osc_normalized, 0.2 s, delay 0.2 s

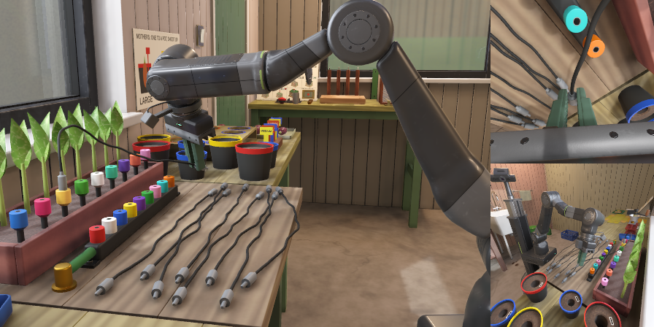R 603 -331 81, -13 -32 -94, 70 -70 14, 12. Base. Camera 522 716 314, -2 -98 -22, -100 2 0

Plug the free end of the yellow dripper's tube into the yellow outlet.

[0.045, 0.183, 0.047, 0.107, -0.253, -0.200, 1.00, 0.000, 0.000, 0.000]
